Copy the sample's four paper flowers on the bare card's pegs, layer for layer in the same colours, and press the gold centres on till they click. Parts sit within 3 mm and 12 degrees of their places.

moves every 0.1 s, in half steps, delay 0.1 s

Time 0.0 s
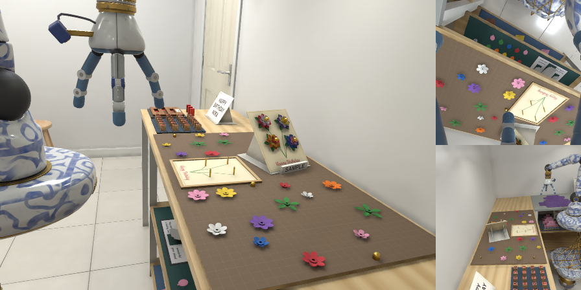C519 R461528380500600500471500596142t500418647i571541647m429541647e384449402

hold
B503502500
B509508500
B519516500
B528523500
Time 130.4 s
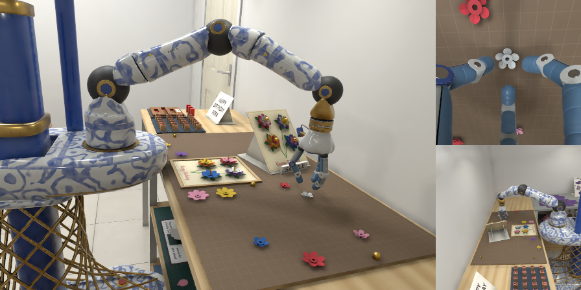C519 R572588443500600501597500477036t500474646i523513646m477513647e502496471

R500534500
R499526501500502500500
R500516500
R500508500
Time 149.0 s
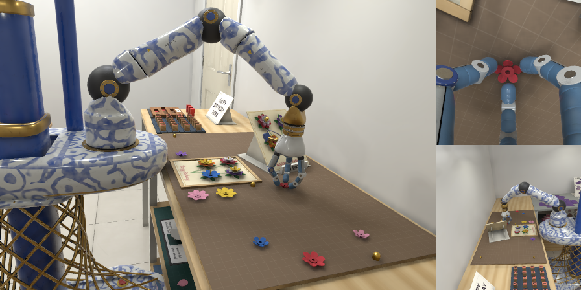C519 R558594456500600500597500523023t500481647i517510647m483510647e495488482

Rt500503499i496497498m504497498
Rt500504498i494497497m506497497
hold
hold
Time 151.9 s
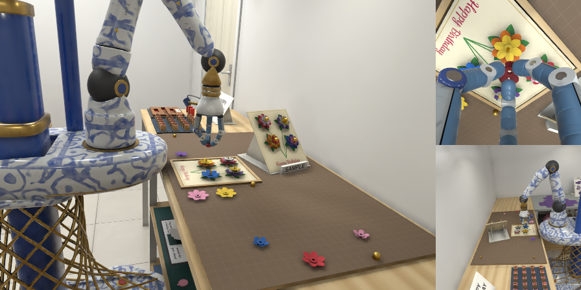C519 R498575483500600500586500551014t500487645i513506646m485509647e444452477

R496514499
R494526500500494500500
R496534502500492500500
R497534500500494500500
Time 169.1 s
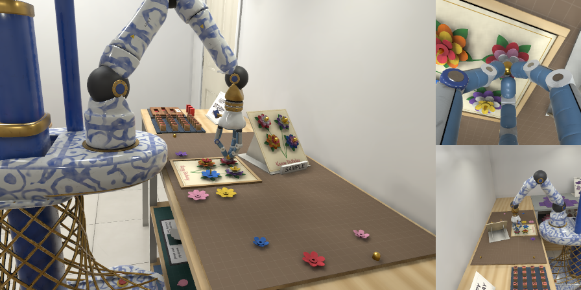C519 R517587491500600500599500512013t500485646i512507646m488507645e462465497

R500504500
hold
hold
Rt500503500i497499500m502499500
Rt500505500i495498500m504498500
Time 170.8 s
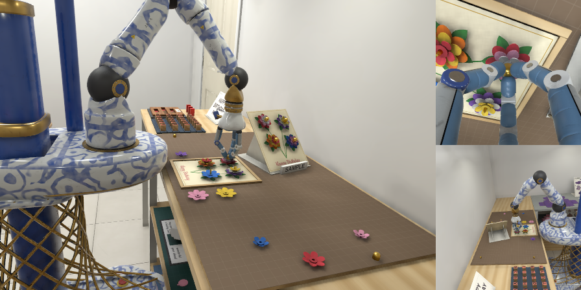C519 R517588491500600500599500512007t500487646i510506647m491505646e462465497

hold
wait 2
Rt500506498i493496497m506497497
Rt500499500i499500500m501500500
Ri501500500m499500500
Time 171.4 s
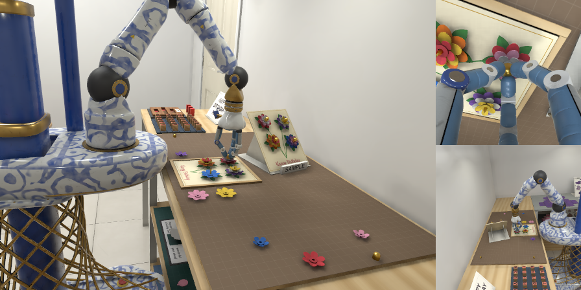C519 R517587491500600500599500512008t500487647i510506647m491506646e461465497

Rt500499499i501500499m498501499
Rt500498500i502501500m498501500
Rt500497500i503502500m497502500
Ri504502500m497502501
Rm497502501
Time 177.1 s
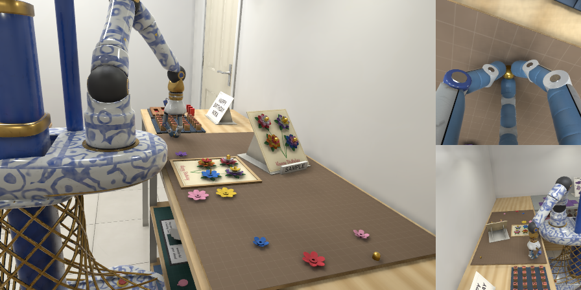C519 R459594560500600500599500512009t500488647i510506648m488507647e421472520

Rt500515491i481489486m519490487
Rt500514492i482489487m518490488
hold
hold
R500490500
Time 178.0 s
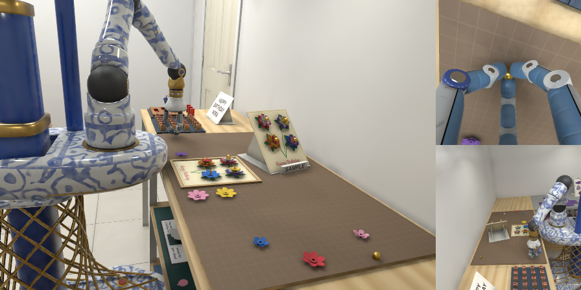C519 R459589559500600500599500512007t500489646i509505646m489506646e421468515

R535444450e507464454
R548454430
R554468417
R560480411
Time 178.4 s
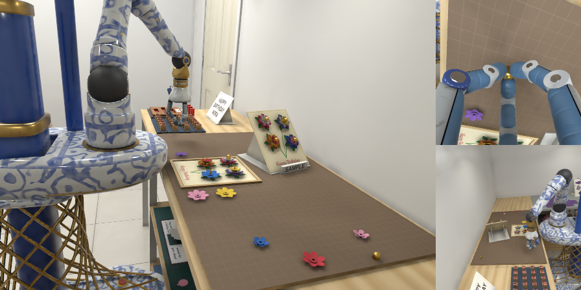C519 R466579550500600501599500512007t500489646i509505646m489506646e423462507

R560490411
R560496408
R560498408
R561500410
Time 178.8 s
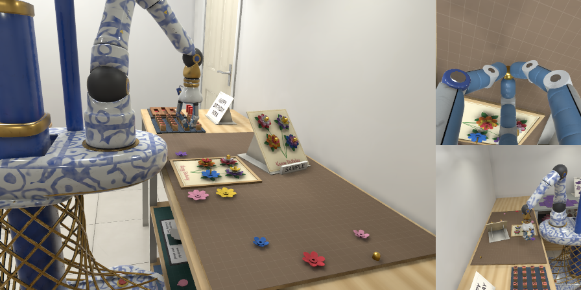C519 R481576528500600501599500512007t500489646i509505646m489506646e432456496

R561500410e530498485
R561500410
R561500410
R561500410
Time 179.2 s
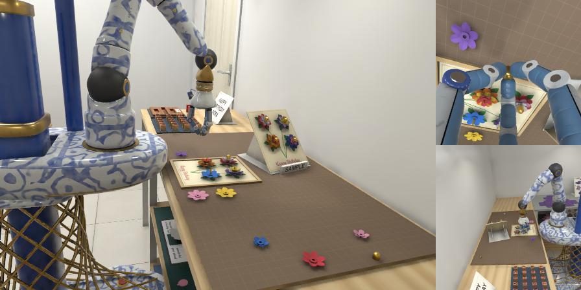C519 R494576508500600501599500512007t500489646i509505646m489506646e440455492

R561500410
R560500411
R561500412
R559500415e548514498
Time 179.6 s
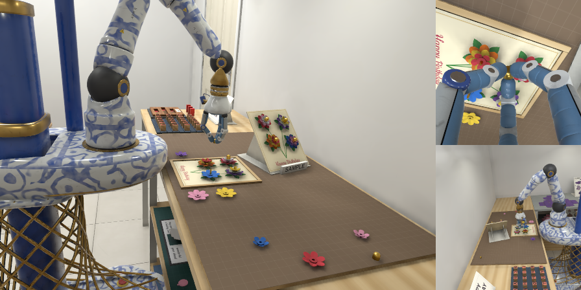C519 R507576489500600500599500512007t500489646i509505646m489506646e450457489

R553500421e547516497
R544500434e541514494
R535498448e534512493
R524498465
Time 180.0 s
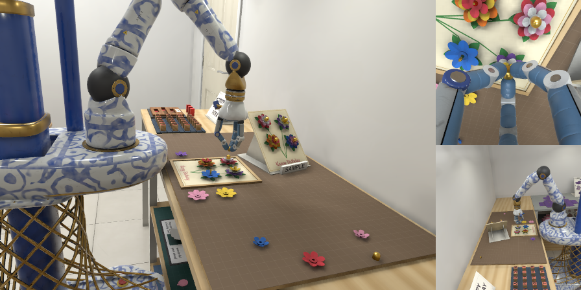C519 R518576473500600500599500512007t500489646i509505646m489506646e459460488

R516500479
R508500491
hold
hold
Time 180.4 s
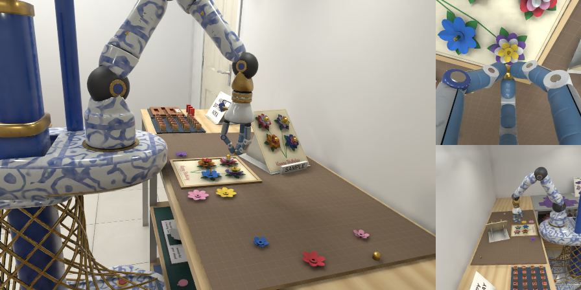C519 R521576469500600500599500512007t500489646i509505646m489506646e462461488

hold
R500508500
R499518501
R499528501
R499536501
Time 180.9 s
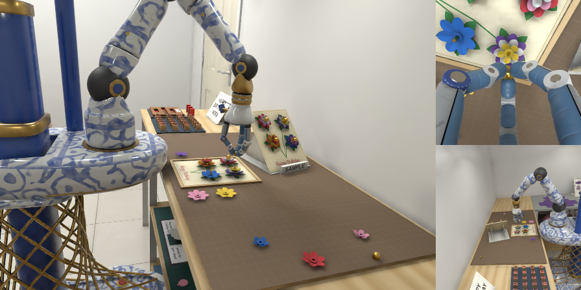C519 R521578469500600500599500512007t500489646i509505646m489506646e464462488

R499538501
R500534500
R499526499
R500520500
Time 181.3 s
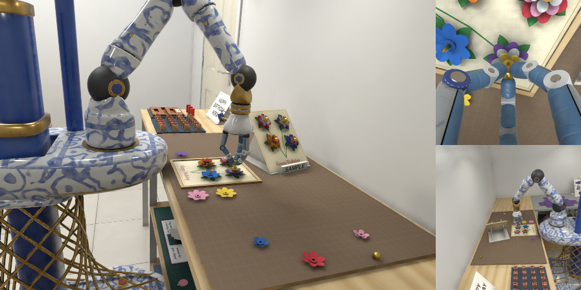C519 R521586470500600500599500512007t500489646i509505646m489506646e468465489

R500514500
R500512500
R500514500i483489489m519491488
R500518500
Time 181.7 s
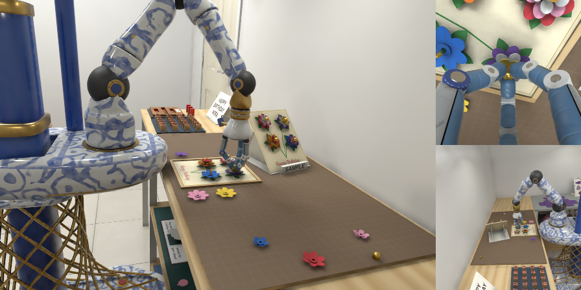C519 R521589469500600500599500512007t500489646i509505646m489506646e470466489

R500520500
R500524500i481490488m517490490
hold
hold
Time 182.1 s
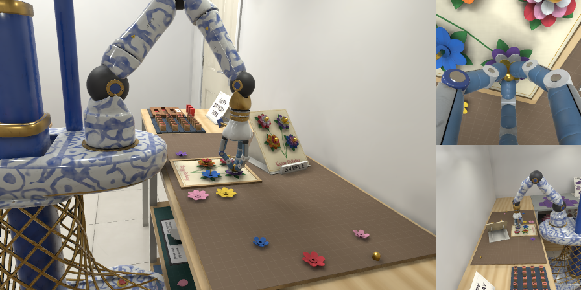C519 R521589469501600500599499512007t500490645i510505646m489506645e470466489

hold
hold
hold
hold
R500504500
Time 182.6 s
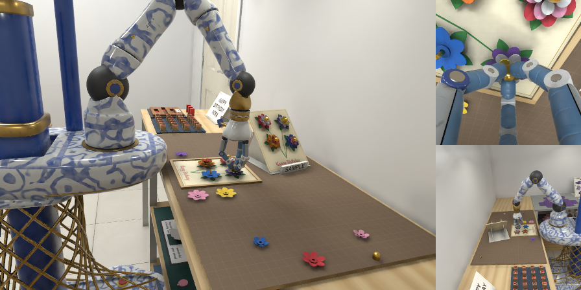C519 R521589469501600500599499512007t500489645i510505646m489506645e470466489

R500490500
R500490500
R500492500
hold
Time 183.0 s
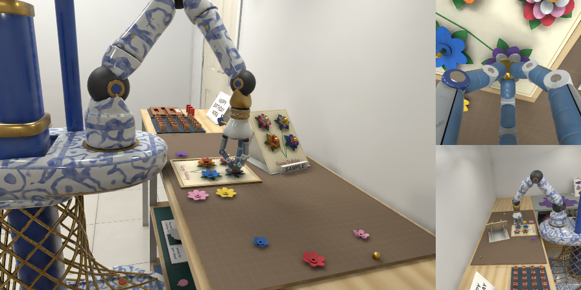C519 R521588470500600500599500512007t500489646i509505646m489506646e469466489

hold
Rt500511494i486492491m514493492
Rt500504498i495497497m505498497
Rt500499500i501500500m499500500
Rt500499500i501501500m499501500
Rt500498500i501501500m499501500
Rt500498500i501501500m498501500
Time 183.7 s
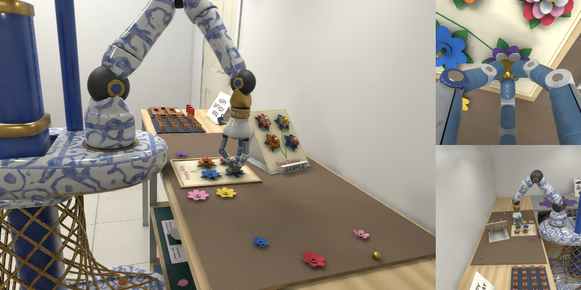C519 R521587469500600500599500512011t500487646i511506646m487507646e469465489

Ri502501500
Rt500498500i503502500
Rt500498500i503502500m499501500
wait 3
R500490500
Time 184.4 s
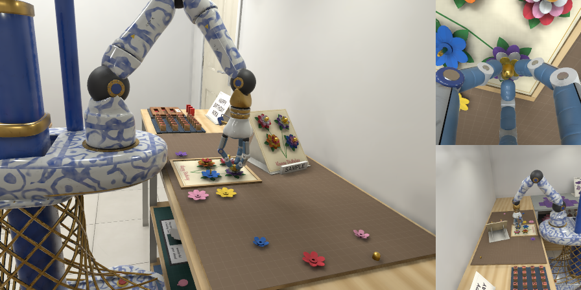C519 R521587469500600500599500512018t500483646i515508647m485508646e469465489

R500480500
R499464504501498499500
R498450511500494497500t500503500i498499500m502499500e460478499
R494436527498488496500t500502499i497499499m503499499
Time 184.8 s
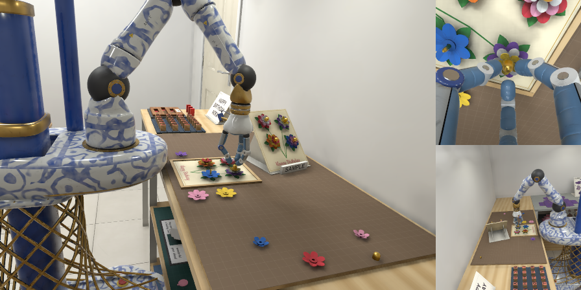C519 R521582470501600500599499514018t500483646i515508647m485508646e463462488

R491428546500482494500t500505498i493496497m507496497
R487426561500476492500t500500501i499500500m500501500
R486428574500472492500t500502500i497498499m502499499
R487434583498468490500t500499501i502501502m499501502
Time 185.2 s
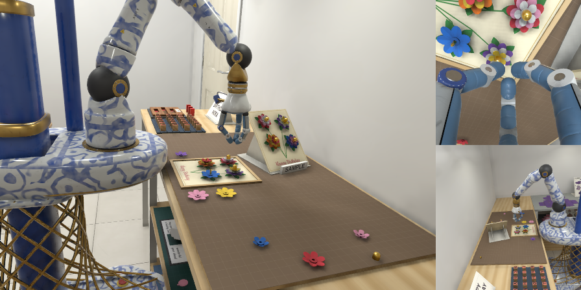C519 R519568479506600500597495525009t500487646i510506645m489506645e451456485

R490442585500468489500t500502499i498499500m502499500
R494454587500466489500t500499500i502501501m499500501
R501466585500464489500
R506480582500464489500t500499501
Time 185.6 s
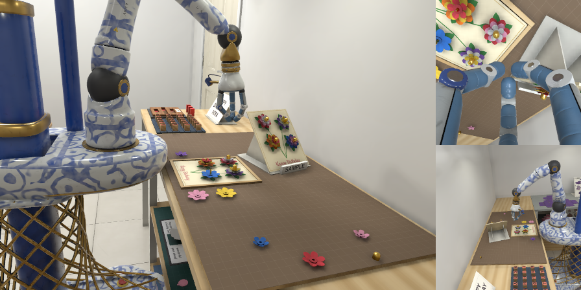C519 R517555499515599502585487551010t500487646i511506646m489506646e440452479

R511490580501466487500
R515500576501466487500
R520506573499464486500e505512539
R521512568498464487500
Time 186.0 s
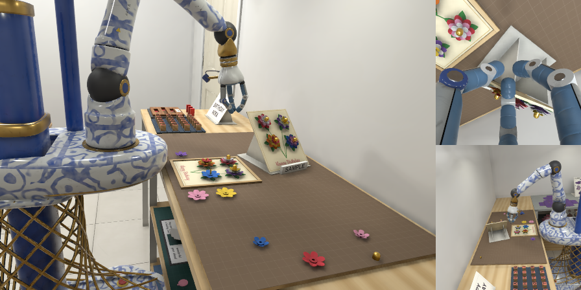C519 R519553516523597506568480571012t500486647i512507647m488507646e440453485

R521516568500464489500
R525522564501466487500
R528524564501466487500
R530526565501464487500
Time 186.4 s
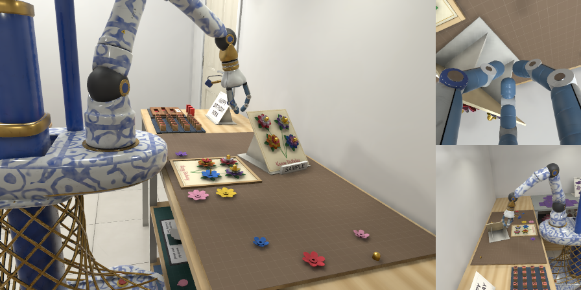C519 R525557531529595511545476586012t500486647i512507647m488507646e444457494

R530528565501464487500
R531530567501466487500
R534530569501466487500
R539534573501464487500
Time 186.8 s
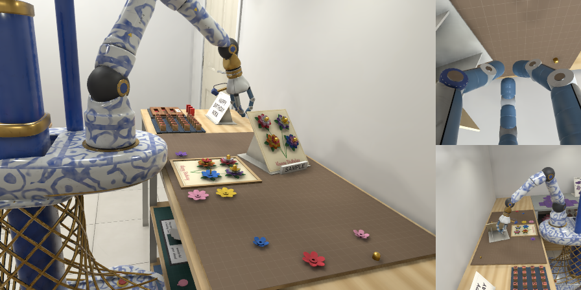C519 R531563546533592519519474595012t500486647i512507647m488507646e451463501

R543538577501464487500
R545544582501466487500
R546546583501468487500
R546544580502472489500
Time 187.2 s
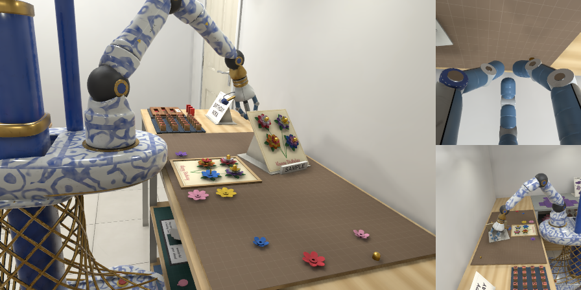C519 R540572564535590527492474596012t500486647i512507647m488507646e463473509

R544540573501476490500
R537534561501482493500
R529526545503486494500
R520518532503490494500
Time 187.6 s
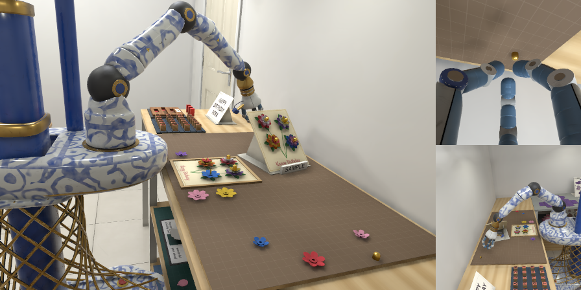C519 R547579577535588532476475594012t500486647i512507647m488507646e470483514

R515510519
R506504511501498499500
R501502501
hold
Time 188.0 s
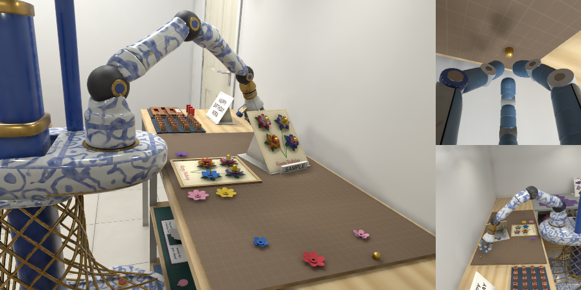C519 R551582583536587535471475592012t500486647i512507647m488507646e473488515

hold
R503502503
R507504507
R515506514
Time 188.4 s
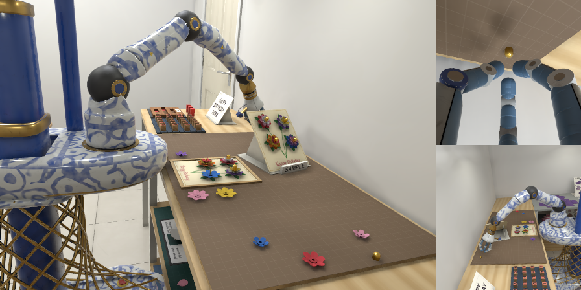C519 R551582583536586535471475592012t500486647i512507647m488507646e474489516

R519510518
R525516523
R527520527
R528524529
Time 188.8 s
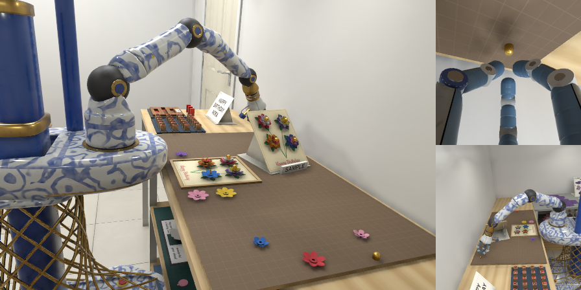C519 R555585586536587535471475592012t500486647i512507647m488507646e476494518

R525528526
R518530516
R509528508
R503520503
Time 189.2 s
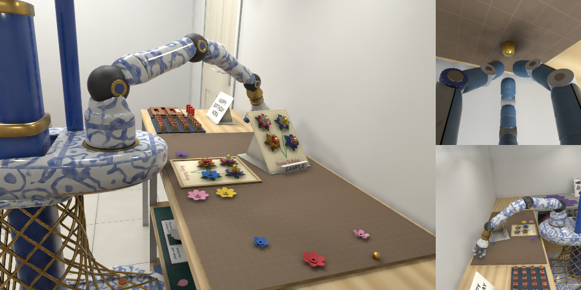C519 R560591592536587535471475592012t500486647i512507647m488507646e480506521

R500514500e496510507
R497506497
R493502493
R485500486
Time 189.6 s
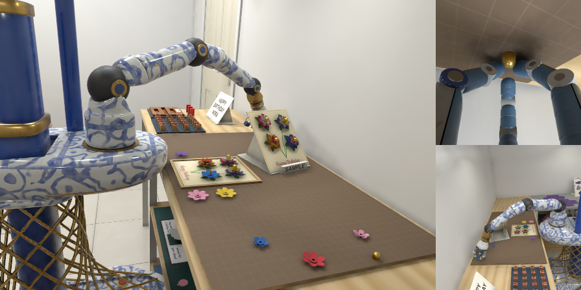C519 R560594592536586535471475592012t500487647i512507647m488507646e480507521

R479500481
R473500476
R471500473t500499500
R469500469
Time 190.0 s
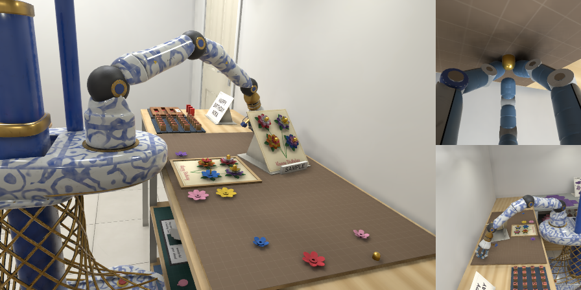C519 R556594588536586535471475592011t500487646i512507647m488507646e478501520

R468500470
R469500469
R469500469
R469500469t500499501
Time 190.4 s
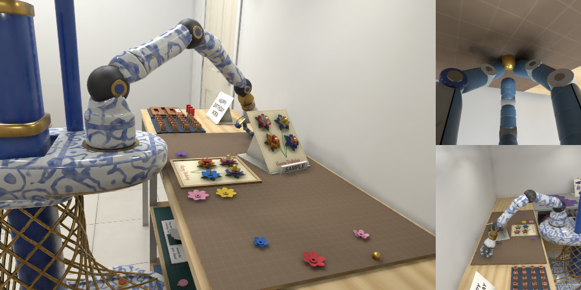C519 R548594581536586535471475592012t500486646i512507647m488507646e475491516

R469500469
R472500474
R478500480
R485500486
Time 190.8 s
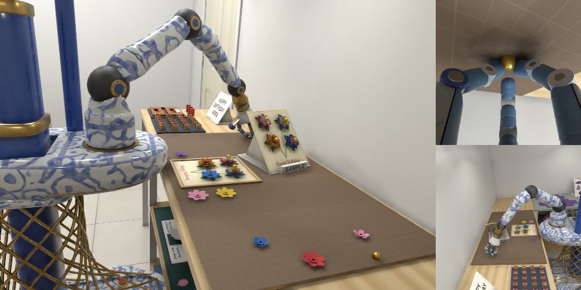C519 R542594575536586535471475592012t500487647i512507647m488507646e473485513

R490500491t500498500
hold
R499500499
hold
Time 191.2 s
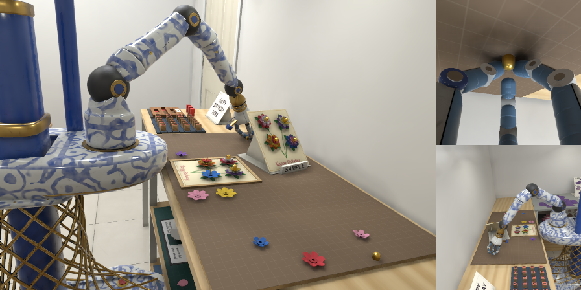C519 R540594573536586535471475592012t500486646i512507647m488507646e473484512

hold
R500492500t500499501
R500482500t500495501i503502500m497502500
R500468500t500494500i505503500m494504500
R500458500499500501500i505503500
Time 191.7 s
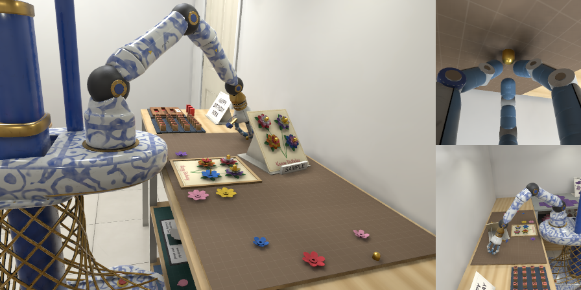C519 R540591573536586535471475592016t500483647i514508646m487508646e472483512

R501458499493502507500
R501466499488504513500
R501476501482506519500
R500482500481508523500
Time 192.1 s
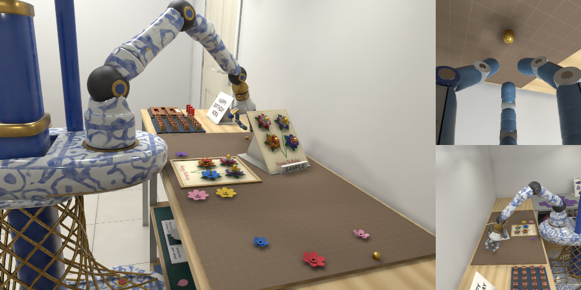C519 R540583573529592527475480595025t500479647i518510647m482510646e468482513

R499488499480508525500
R498492496477508525500
R498500496478506524500
R498506496483506522500
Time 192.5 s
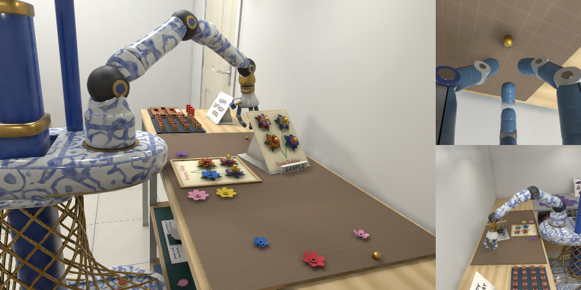C519 R539582572513599511483491598025t500479647i518510647m482511646e472490518

R497508497485506519500
R496510499488504513500
R497508497491502510500
R498506496495502509500
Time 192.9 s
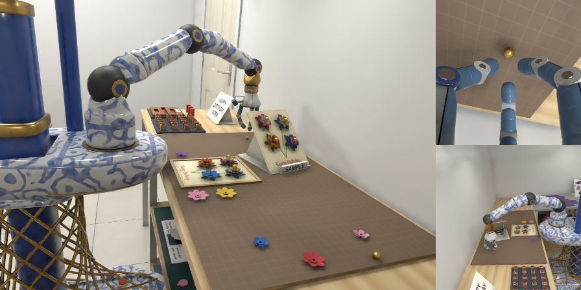C519 R538583571503600502487499599025t500479647i518510647m482511646e476498520

hold
hold
hold
hold
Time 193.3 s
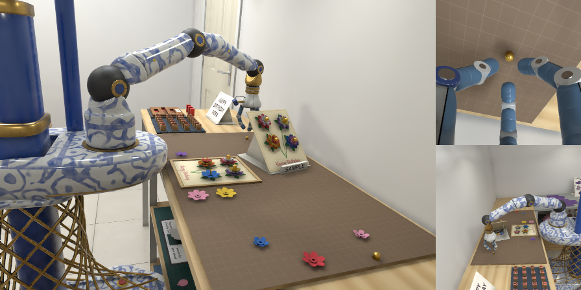C519 R538584571500600500487500599025t500479647i518510647m482511646e478501520

R499506501
R500512503
R500522503
R500532503
R499536501
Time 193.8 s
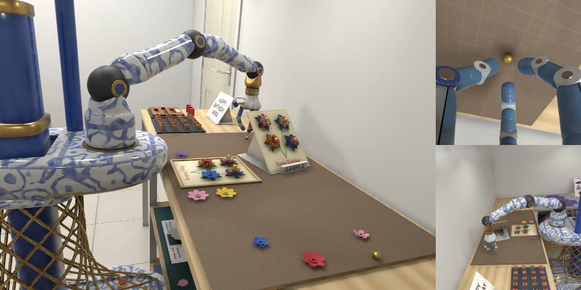C519 R538588571500600500487500599025t500479647i518510647m482511646e478503521

R500532500
R501526499
R500516500
R500508500
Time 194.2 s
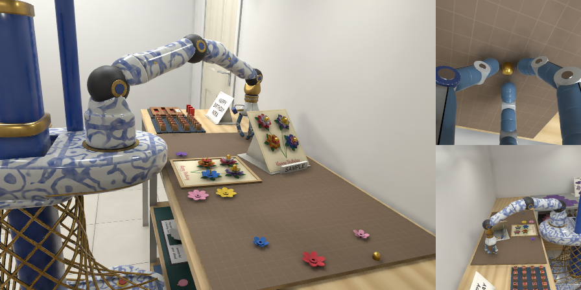C519 R538594571500600500487500599025t500479647i518510647m482511646e479506521

hold
hold
Rt500503500i498499500m502499500
Rt500505500i496498500m504498500
